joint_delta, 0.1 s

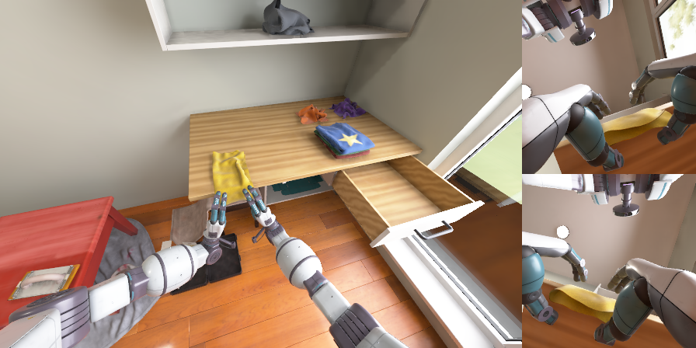R joints 45 7 -35 61 3 86 3, 676 58 765, 68 57 47, -48 -14 86, 85, tips 21 5 153, 30 110 155, 6 110 155. L joints 55 36 -74 76 52 98 -43, 653 157 764, 88 -14 46, 47 14 -87, 85, tips 21 -5 154, 30 -111 154, 6 -111 154. Torso joints 398. Base. Head 0 46. Camera 229 0 1350, 69 0 -72, 0 -100 0

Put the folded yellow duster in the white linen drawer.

R494506502530501477501501t500500500i500500500m500500500 L501511506526502485493501t500500500i500500500m500500500 B500500500 E500500
